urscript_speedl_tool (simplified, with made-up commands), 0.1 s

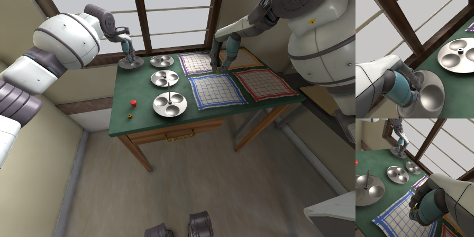R 160 251 426, 0 100 -1, -49 0 87, 6, tips 22 45 153, 33 70 155, 9 73 155. L -295 378 732, 0 100 0, -3 0 -100, 2, tips 22 -46 153, 35 -69 155, 9 -69 154. Base. Head -14 54. Camera 1228, 0 81 59, 100 0 0

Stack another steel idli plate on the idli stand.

right: speedl(in_tool([0.065, 0.014, 0.005, 0.00, 0.00, 0.00]), a=5)
right: rq_move(255)
right: set_thumb([0.000, 0.000, 0.000])
right: set_index([0.000, 0.000, 0.000])
right: set_middle([0.000, 0.000, 0.000])
left: speedl(in_tool([0.000, 0.031, -0.137, 0.00, 0.00, 0.00]), a=5)
left: rq_move(255)
left: set_thumb([0.000, 0.000, 0.000])
left: set_index([0.000, 0.000, 0.000])
left: set_middle([0.000, 0.000, 0.000])
set_base([0.000, 0.000, 0.00])
set_head([0.00, 0.00])
